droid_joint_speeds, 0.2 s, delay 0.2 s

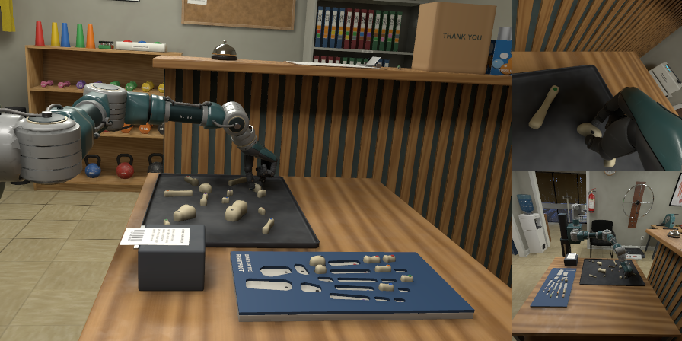R joints 95 3 97 78 -80 -51 -29, 539 -597 24, -1 0 -100, 52 -85 0, 5, tips 15 32 125, 16 60 126, 7 43 72, -10 40 64, -21 39 58. Torso joints 503. Base. Camera -770 -388 413, 96 -15 -26, -14 -99 6

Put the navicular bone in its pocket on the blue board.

[0.10, -0.04, -0.16, 0.04, -0.18, -0.14, 0.21, 1.00, 0.000, 0.000, 0.000, 0.000, 0.000, 0.000, 0.000, 0.000, -0.005, 0.000, 0.000, 0.000, 0.004, 0.005, -0.004, 0.000, 0.000, 0.000, 0.00]
